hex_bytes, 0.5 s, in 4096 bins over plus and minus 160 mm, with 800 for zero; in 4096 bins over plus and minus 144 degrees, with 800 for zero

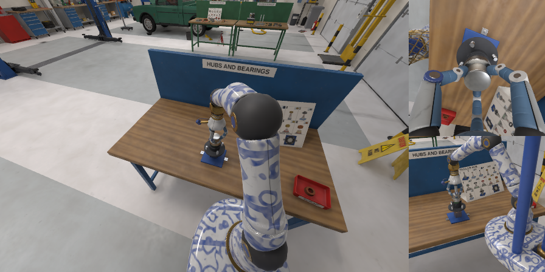R 61 570 499, 0 100 0, 48 0 88, 41, tips 0 -26 145, 24 15 146, -26 16 146. Base. Camera 760, 0 75 67, 100 0 0

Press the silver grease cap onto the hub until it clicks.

8058058A7800800800D108007F180B80080080080A80C800800800800
